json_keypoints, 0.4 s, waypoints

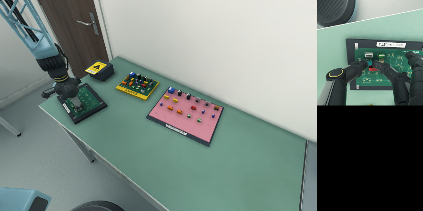R 613 51 51, 2 2 -100, 70 72 3, 10, tips 0 -18 176, 30 95 176, 0 15 178, -30 97 176. Camera 96 -399 674, 66 4 -75, 7 -100 1
{"arm": {"points": [610.1, 48.8, 170.8, 602.4, 40.6, 50.4, 623.4, 62.2, 51.4], "thumb": [0.0, -18.4, 175.6], "index": [30.3, 94.9, 176.0], "middle": [0.0, 15.1, 177.7], "ring": [-30.3, 96.9, 175.8]}}

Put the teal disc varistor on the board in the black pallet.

{"arm": {"points": [608.9, 47.1, 168.4, 604.7, 42.6, 48.2, 618.9, 56.7, 48.8], "thumb": [0.0, -12.5, 173.0], "index": [30.3, 94.5, 176.2], "middle": [0.0, 5.2, 173.5], "ring": [-30.3, 96.8, 175.9]}}
